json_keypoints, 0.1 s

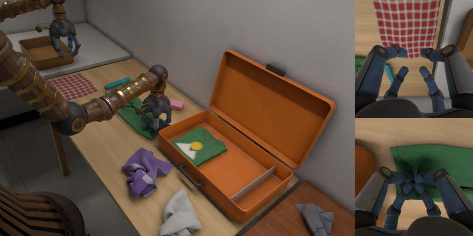R 685 -120 15, 0 0 -100, 57 82 0, 10, tips 0 -16 173, 13 1 172, 0 13 173, -13 -1 172. L 506 464 190, 0 0 -100, -72 70 0, 50, tips 0 35 179, 35 0 179, 0 -34 179, -34 0 179. Base. Camera 101 -931 850, 52 59 -61, 79 -61 8
{"right": {"points": [685.5, -119.3, 134.9, 676.7, -131.8, 14.9, 693.7, -107.2, 14.8], "thumb": [0.0, -16.3, 173.5], "index": [12.9, 0.7, 172.2], "middle": [-0.2, 13.2, 172.6], "ring": [-13.1, -0.5, 172.4]}, "left": {"points": [506.0, 464.0, 309.9, 480.8, 488.5, 190.1, 530.7, 440.1, 189.8], "thumb": [0.0, 34.9, 179.1], "index": [34.9, 0.3, 179.3], "middle": [-0.3, -34.3, 178.7], "ring": [-34.5, -0.1, 179.1]}, "base": [0.0, 0.0, 0.000]}

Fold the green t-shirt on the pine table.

{"right": {"points": [685.3, -119.6, 131.6, 679.4, -127.8, 11.6, 690.7, -111.4, 11.6], "thumb": [0.0, -11.1, 171.4], "index": [4.7, -0.2, 167.7], "middle": [0.1, 4.5, 168.0], "ring": [-5.5, 0.0, 168.1]}, "left": {"points": [506.3, 464.0, 309.8, 481.0, 488.6, 189.9, 531.1, 440.0, 189.7], "thumb": [0.0, 34.4, 179.1], "index": [34.4, 0.3, 179.2], "middle": [-0.3, -34.2, 179.5], "ring": [-34.2, -0.1, 179.1]}, "base": [-0.2, 0.0, 0.000]}
